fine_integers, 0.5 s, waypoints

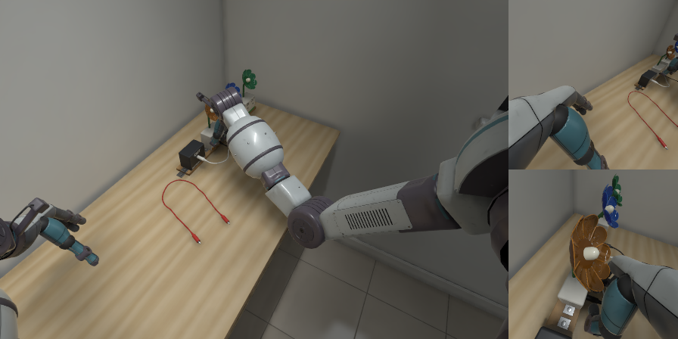R 813 -440 45, 27 28 -92, -5 -95 -30, 13, tips 23 35 133, 26 80 135, 9 56 83. L 804 132 180, -33 -33 -88, -90 38 20, 119, tips 22 14 152, 30 -130 154, 6 -130 154. Base. Camera 309 264 795, 31 -62 -72, -88 -48 4
81267,-44007,4453,-28148,1366,-3694,1253,2306,3489,13342,2590,8010,13525,855,5555,8345,80386,13202,17962,15155,-21791,1174,11900,2154,1363,15191,2990,-12960,15360,580,-13011,15448,0,0,0

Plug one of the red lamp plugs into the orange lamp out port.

81240,-43971,4527,-28149,1367,-3696,1214,2406,3489,13341,2590,8110,13525,855,5469,9247,80390,13206,17986,15156,-21793,1176,11900,2154,1363,15191,2991,-12959,15360,582,-13011,15448,0,-2,-1
